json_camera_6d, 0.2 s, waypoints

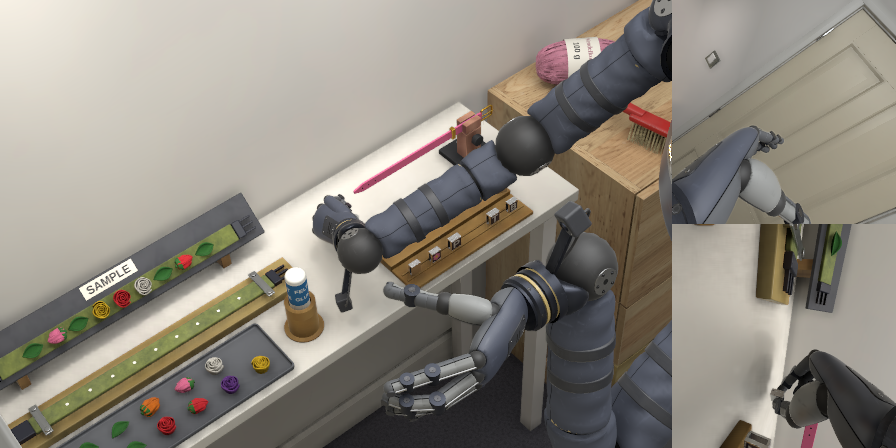R 27 -2 1998, 43 -15 89, -88 -29 38, 0, tips 15 36 124, 16 57 126, 7 44 71, -10 40 63, -21 39 57. L 58 113 1092, -100 -1 2, 3 -77 64, 96, tips 15 12 123, 21 -106 124, 4 -106 125, -13 -107 122, -28 -104 102. Base. Camera 1486, -9 -68 -73
{"right": {"position": [0.027, -0.002, 1.998], "rotation": [-0.200, 0.945, 0.257, -0.880, -0.289, 0.377], "gripper": 0.000, "thumb": [0.015, 0.036, 0.124], "index": [0.016, 0.057, 0.126], "middle": [0.007, 0.044, 0.071], "ring": [-0.010, 0.040, 0.063], "little": [-0.021, 0.039, 0.057]}, "left": {"position": [0.058, 0.113, 1.092], "rotation": [-0.010, -0.636, -0.771, 0.025, -0.771, 0.636], "gripper": 0.096, "thumb": [0.015, 0.012, 0.123], "index": [0.021, -0.106, 0.124], "middle": [0.004, -0.106, 0.125], "ring": [-0.013, -0.107, 0.122], "little": [-0.028, -0.104, 0.102]}, "base": [0.000, 0.000, 0.000]}

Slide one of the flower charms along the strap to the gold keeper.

{"right": {"position": [0.027, 0.012, 1.967], "rotation": [-0.316, 0.934, 0.164, -0.833, -0.356, 0.423], "gripper": 0.000, "thumb": [0.016, 0.043, 0.122], "index": [0.017, 0.050, 0.123], "middle": [0.007, 0.044, 0.068], "ring": [-0.010, 0.040, 0.060], "little": [-0.020, 0.040, 0.054]}, "left": {"position": [0.059, 0.113, 1.092], "rotation": [-0.009, -0.636, -0.771, 0.025, -0.771, 0.636], "gripper": 0.096, "thumb": [0.015, 0.012, 0.123], "index": [0.021, -0.106, 0.124], "middle": [0.004, -0.106, 0.125], "ring": [-0.013, -0.107, 0.122], "little": [-0.028, -0.104, 0.102]}, "base": [0.000, 0.000, 0.000]}
